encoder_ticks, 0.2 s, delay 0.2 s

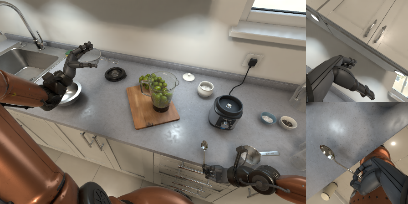R joints 67 51 46 141 111 -14 -52, 310 -102 19, 9 97 -21, 6 -22 -97, 0, tips 14 32 90, 16 41 90, 5 37 53, -8 35 48. L joints 50 18 2 115 111 84 -77, 463 383 351, 57 -81 13, -74 -58 -34, 81, tips 13 10 103, 18 -89 104, 3 -89 105, -11 -90 102. Torso joints 183. Camera 55 23 659, 63 19 -76, 29 -96 0
2813,2625,2567,3647,3309,1889,1462,0,14,32,90,16,41,90,5,37,53,-8,35,48,2612,2251,2071,3359,3309,2999,1171,81,13,10,103,18,-89,104,3,-89,105,-11,-90,102,183

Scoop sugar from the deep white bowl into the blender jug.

2832,2613,2691,3629,3408,1808,1447,0,17,45,83,19,29,82,5,38,53,-8,36,47,2612,2251,2071,3359,3309,2998,1171,81,13,10,103,18,-89,104,3,-89,105,-11,-90,102,183
